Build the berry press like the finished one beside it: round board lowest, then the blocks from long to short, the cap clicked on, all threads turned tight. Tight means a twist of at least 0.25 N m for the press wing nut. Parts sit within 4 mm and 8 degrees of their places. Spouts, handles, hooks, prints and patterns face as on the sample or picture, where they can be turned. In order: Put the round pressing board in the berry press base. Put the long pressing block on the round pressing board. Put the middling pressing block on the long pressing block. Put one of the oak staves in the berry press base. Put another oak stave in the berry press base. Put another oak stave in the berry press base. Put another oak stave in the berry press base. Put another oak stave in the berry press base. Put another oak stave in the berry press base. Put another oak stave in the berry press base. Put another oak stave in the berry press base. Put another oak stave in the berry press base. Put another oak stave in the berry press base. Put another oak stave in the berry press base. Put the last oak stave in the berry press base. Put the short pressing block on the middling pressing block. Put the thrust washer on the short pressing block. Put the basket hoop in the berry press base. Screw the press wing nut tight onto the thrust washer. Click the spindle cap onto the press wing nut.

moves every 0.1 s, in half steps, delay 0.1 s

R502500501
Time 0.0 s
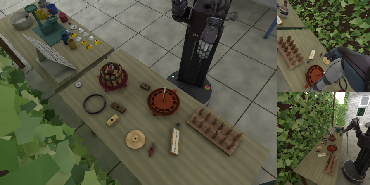C557 R572663415500600500458500409081t513490603i518589604m503590605r489590602l476588586e542620492

B504499503
B513496511
B526493523
B540490535
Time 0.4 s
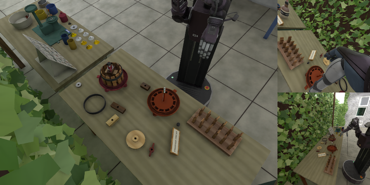C557 R573663413500600499460499408081t513490603i518589604m503590605r489590602l476588586e541620490

B551488544
B559486551
B563485555
B564485556
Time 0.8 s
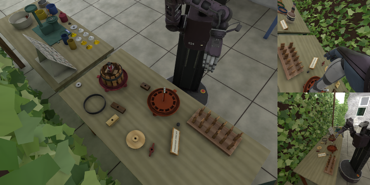C557 R574664392500600500472500404081t513490603i518589604m503590605r489590602l476588586e534620467

B562486554
B557487550
B549488543
B538490533
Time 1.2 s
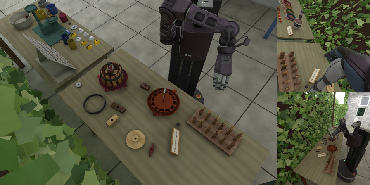C557 R579664368500600500487500401081t513490603i518589604m503590605r489590602l476588586e528620437

B525494522
B512497510
hold
hold
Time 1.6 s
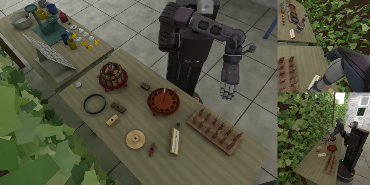C557 R582664360500600500492500400081t513490603i518589604m503590605r489590602l476588586e527620423

hold
hold
hold
hold
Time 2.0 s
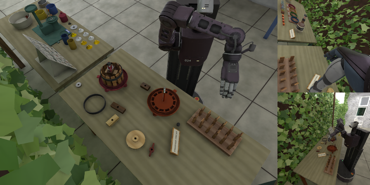C557 R582663361500600500492500400081t513490603i518589604m503590605r489590602l476588586e527620423

hold
hold
Ri499500500m500496500r500499500
Ri498500500m500476497r500485501l500495502
Ri496500500m501455480r501459492l503472506
